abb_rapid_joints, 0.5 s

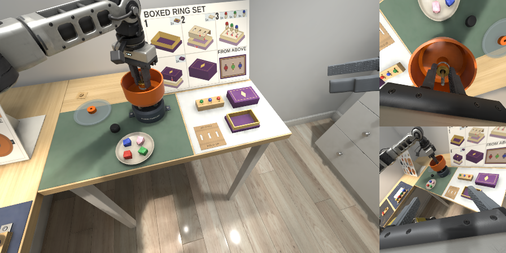R joints 13 45 25 118 -76 93 -15, 388 -266 291, 38 80 -46, 80 -54 -28, 110. L joints 85 22 -85 60 -96 90 -166, 573 155 137, 0 0 -100, 41 91 0, 27. Torso joints 469. Base. Camera 116 1 483, 62 1 -78, 1 -100 0
T_ROB_R: MoveAbsJ [13.3,44.6,25.1,118.4,-76.2,93.3,-14.7], vmax, fine, tool0;
T_ROB_R: g_MoveTo 110.0;
T_ROB_L: MoveAbsJ [84.8,22.2,-84.9,60.3,-95.9,90.1,-166.3], vmax, fine, tool0;
T_ROB_L: g_MoveTo 27.0;
Set_torso [468.7];
Set_base [0.0,0.0,0.0];

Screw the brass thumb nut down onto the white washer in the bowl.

T_ROB_L: MoveAbsJ [84.2,22.0,-83.6,60.0,-96.6,91.0,-113.3], vmax, fine, tool0;
T_ROB_L: g_MoveTo 42.0;
Set_base [-0.1,0.0,0.0];
